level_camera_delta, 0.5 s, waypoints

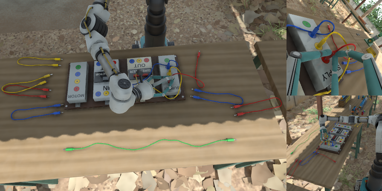R 118 796 475, 76 35 54, 63 -21 -74, 5, tips 0 -14 198, 6 5 198, -3 4 198. Base. Camera 876, -2 90 44, 100 2 0

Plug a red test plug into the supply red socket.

R500499501498501505495t500505499i498496498m500498499 B500500500
